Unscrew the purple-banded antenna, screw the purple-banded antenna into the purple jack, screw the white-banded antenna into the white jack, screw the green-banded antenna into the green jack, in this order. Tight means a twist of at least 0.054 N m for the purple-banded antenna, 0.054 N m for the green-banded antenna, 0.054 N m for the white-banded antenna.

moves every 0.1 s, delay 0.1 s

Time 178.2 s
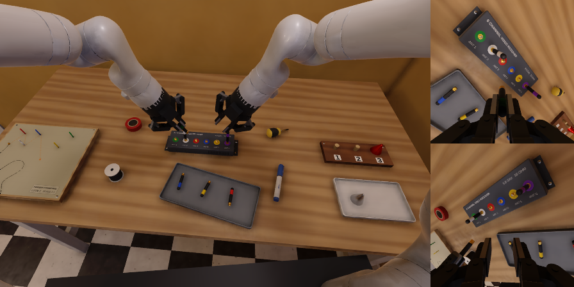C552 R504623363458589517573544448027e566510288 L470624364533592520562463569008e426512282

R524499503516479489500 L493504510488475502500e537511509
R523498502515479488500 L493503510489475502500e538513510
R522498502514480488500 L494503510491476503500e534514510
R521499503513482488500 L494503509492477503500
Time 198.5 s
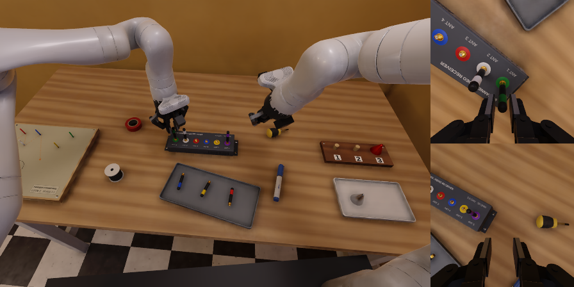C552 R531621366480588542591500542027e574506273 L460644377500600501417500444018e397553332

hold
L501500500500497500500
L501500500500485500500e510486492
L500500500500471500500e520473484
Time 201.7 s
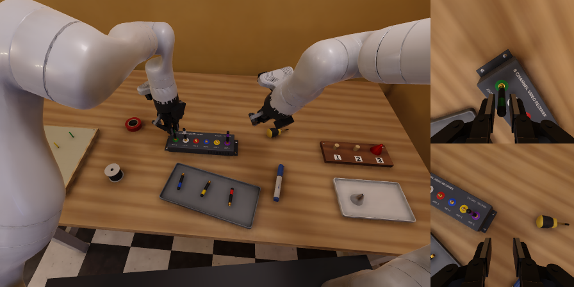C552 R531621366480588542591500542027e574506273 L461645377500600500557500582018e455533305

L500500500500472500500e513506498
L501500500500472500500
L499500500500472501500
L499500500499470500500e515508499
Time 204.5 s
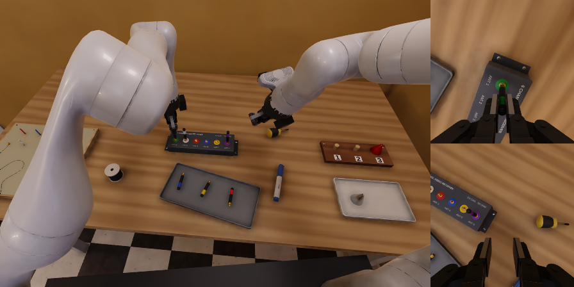C552 R531621366480588542591500542027e574506273 L461645377499600499478500598008e470541303

L499500501501538499500e461481506
L499500501501538499500e461484508
L499500501500538500500e461488510
L499500501500538500500e462492511
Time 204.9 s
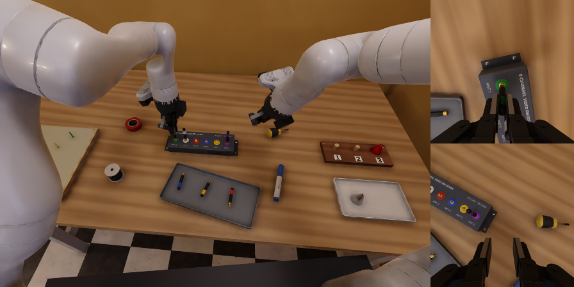C552 R531621366480588542591500542027e574506273 L461645377499600500536500593008e453533305

L498500501500538499500e462494511
L499500501500534499500e466497511
L499500501500530499500e469500510
L499500501500529499500e472501510
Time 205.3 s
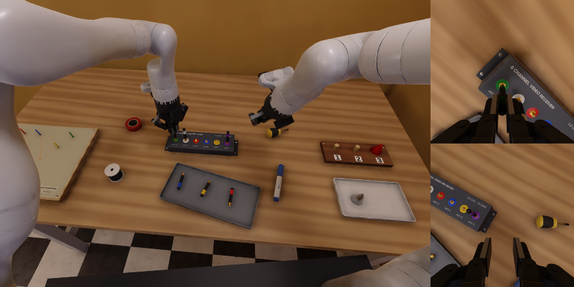C552 R531621366480588542591500542027e574506273 L461645377499600500580501560008e438530310

L499500502500529499500e478502508
L499500502500528499500
L499500502500528499500
L499500502500529500500
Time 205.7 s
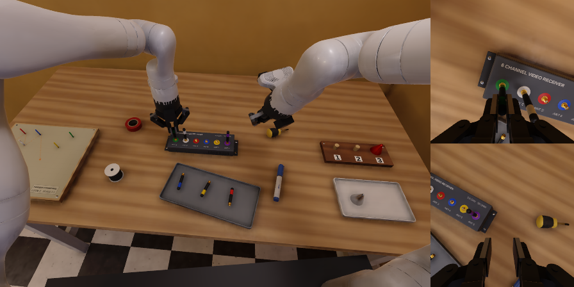C552 R531621366480588542591500542027e574506273 L461645377500600500598500520008e429531313

L499500502500529500500
L499500502500528499500
L499500501500528499500
L499500501500529500500
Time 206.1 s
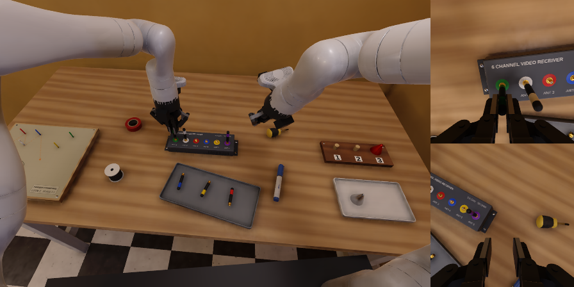C552 R531621366480588542591500542027e574506273 L461645377500600500597500475008e425532315

L499500502500529500500
L499500502500528500500
L499500501500528500500
L499500501500529500500
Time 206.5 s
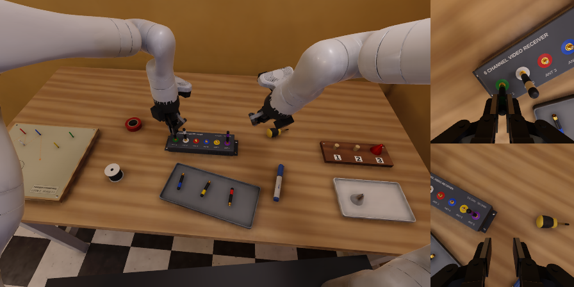C552 R531621366480588542591500542027e574506273 L461645377500600500577500436008e421533317

L499500501500529500500
L499500501500528500500
L499500501500529500500
L500500501500529500500
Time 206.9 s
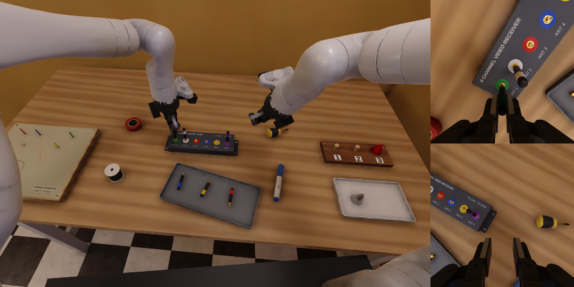C552 R531621366480588542591500542027e574506273 L461645377500600500541500409008e418534318

L500500501500528500500
L500500501500528500500
L500500501500529500500e489508507
L500500501500532500500e481513512
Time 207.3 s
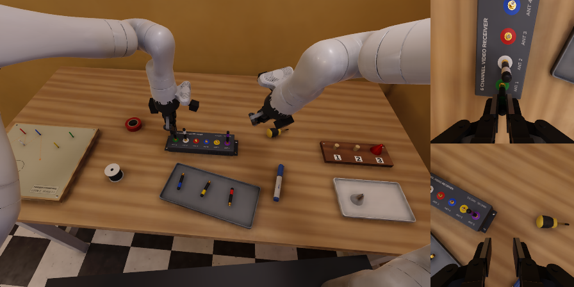C552 R531621366480588542591500542027e574506273 L461645377500600500497500400008e414536320

L500500501500536500500e474520517
L500500501500538500500e471526519
L500500501500536500500e473529520
L500500501499535499500e476531519
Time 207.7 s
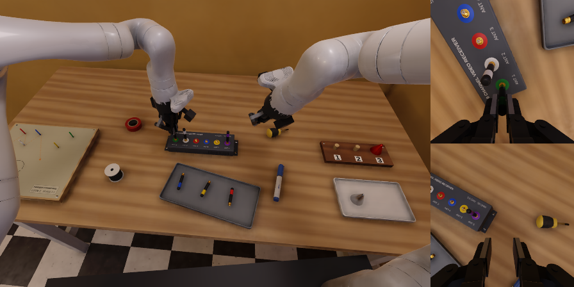C552 R531621366480588542591500542027e574506273 L461645377499600500445500417008e404544327

L499500501499533499509e479532518
L499500501500521500500e487522512
L499500501500507500500
hold
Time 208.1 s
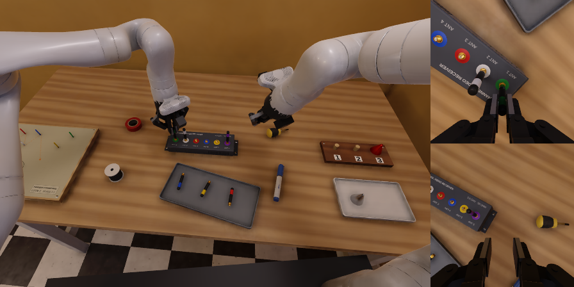C552 R531621366480588542591500542027e574506273 L460644377500600501417500444015e396556334

L500501499
hold
L500500499500498500500
L500500499500486500500e507487493
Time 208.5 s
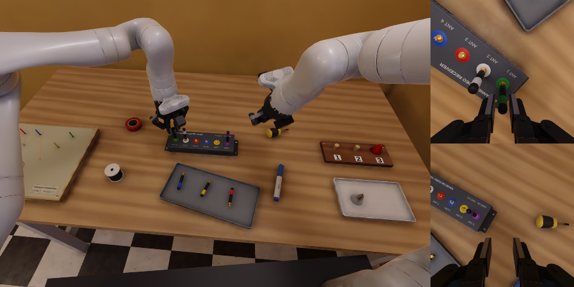C552 R531621366480588542591500542027e574506273 L461645377500600500417500444018e396556334

L500500500500473500500e516474486
L501500500500467500500e521470482
L500500500500464500500e524470481
L500499500500463499500e527472480
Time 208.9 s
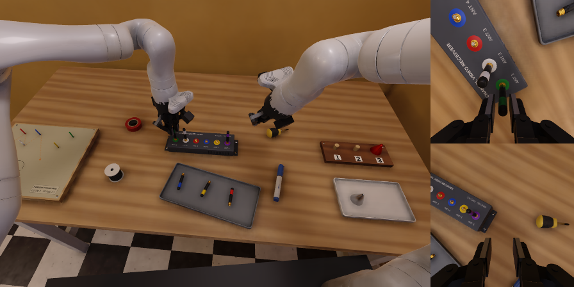C552 R531621366480588542591500542027e574506273 L460645377499600500448499415018e402547329

L500499500500463499500e529475480
L499499500500462500500e531479481
L500499500500462500500e532482482
L500499500500463500500e533485483
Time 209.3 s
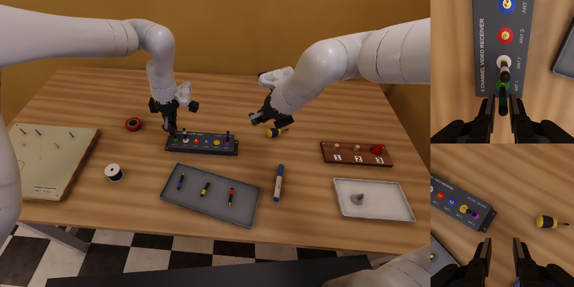C552 R531621366480588542591500542027e574506273 L461645377500600499504499400018e415536320

L499500500500463500500e533488484
L500500500500463501500e534491484
L500499500501464501500e533494486
L500499500501468500500e530497488
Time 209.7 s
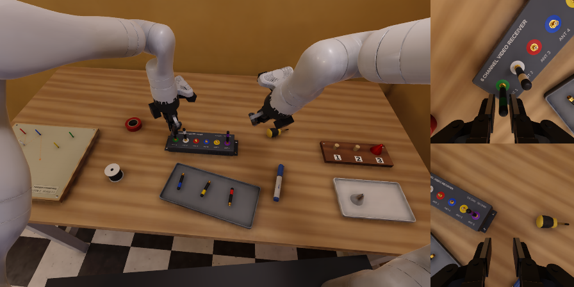C552 R531621366480588542591500542027e574506273 L461645377500600499559499419018e430531313

L499500500500471500500e527499490
L499501500500472500500e524502493
L500501500500472501500
L499501500500472501500
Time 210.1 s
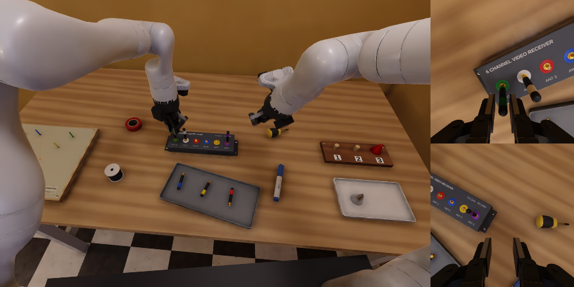C552 R531621366480588542591500542027e574506273 L460645377501600500589499454018e442531309

L500501500500472500500
L500500500500472500500
L500500500500471500500
L500500500500471500500
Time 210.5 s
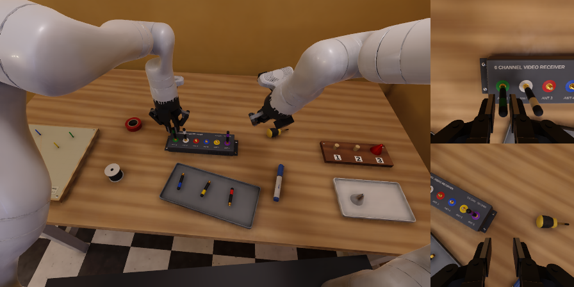C552 R531621366480588542591500542027e574506273 L461645377500600500600500498018e446531307

L499500500500472500500
L500501499500472500500
L500500500500472501500
L500500500500472501500
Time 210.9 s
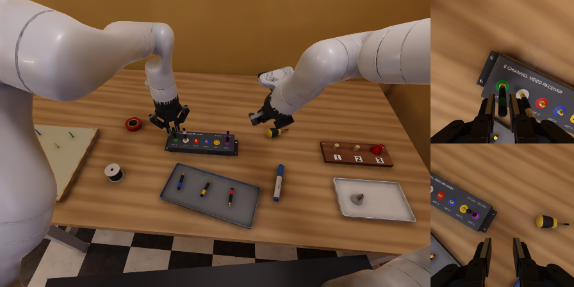C552 R531621366480588542591500542027e574506273 L460645377500600500591500542018e450532306

L501500500500472500500
L500500500500472500500
L500500500500472500500
L500500500500471500500e512505498
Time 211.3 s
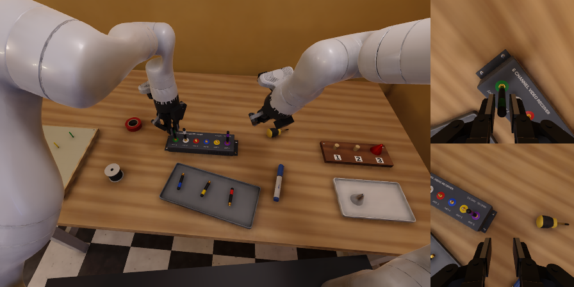C552 R531621366480588542591500542027e574506273 L461645377500600501564500577018e454533305

L499501500499471500500e513506498
L500501500500472500500
L500499500500472500500
L501500500500472500500
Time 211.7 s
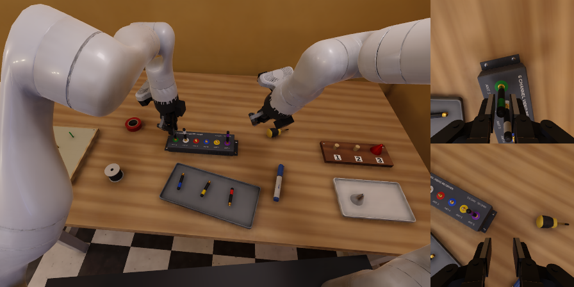C552 R531621366480588542591500542027e574506273 L460645377500600500524500597018e459535304

L500500501500472500500
L500501499499471500500e515508499
L500501500500471500500e523514497
L500500500500472500500e527517497
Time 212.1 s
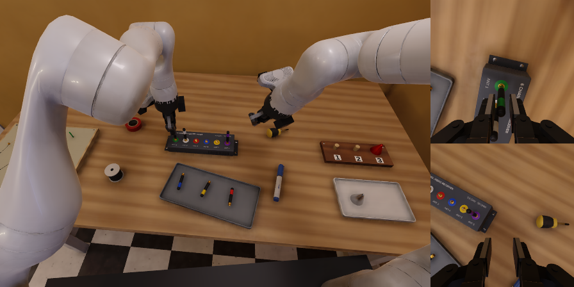C552 R531621366480588542591500542027e574506273 L460645377500600500479500598018e464538303

L499500500500471500500e528521498
L500500501500468500500e530526499
L501501500500467500500e530531501
L500501500500473500500e523526502
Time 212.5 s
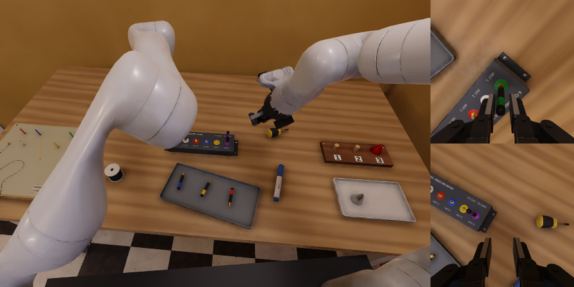C552 R531621366480588542591500542027e574506273 L460645377500600500436500577018e477547302

L500501500499487500500e510514502
L500501500499497500500
hold
L499500500500500500489
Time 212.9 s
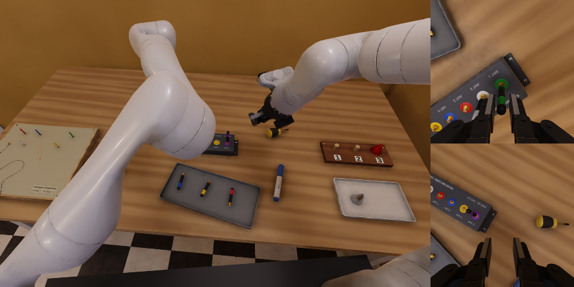C552 R531621366480588542591500542027e574506273 L461645377500600500423500564018e483554302

hold
hold
hold
hold
hold
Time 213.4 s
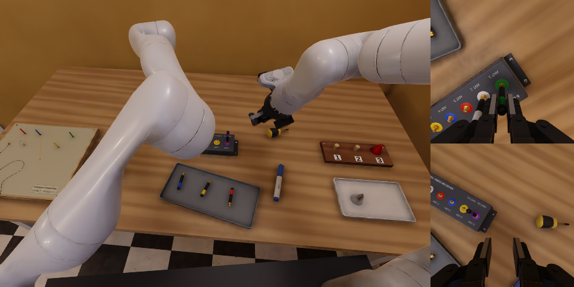C552 R531621366480588542591500542027e574506273 L461645377500600500423500564009e483554302

hold
hold
L499500501500500500497
hold
hold
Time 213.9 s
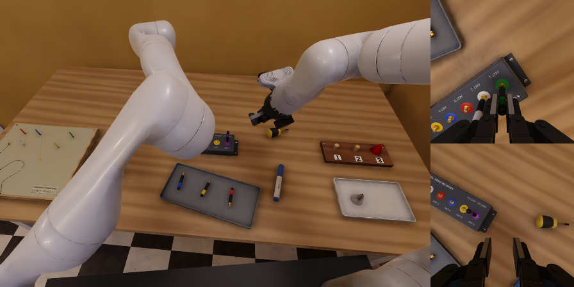C552 R531621366480588542591500542027e574506273 L461645377500600500423500564008e483554303

L499500501501515500500e489486499
L499500501500530500500e476473499
L499501501500534500500e469470501
L498501501500536500500e466471501
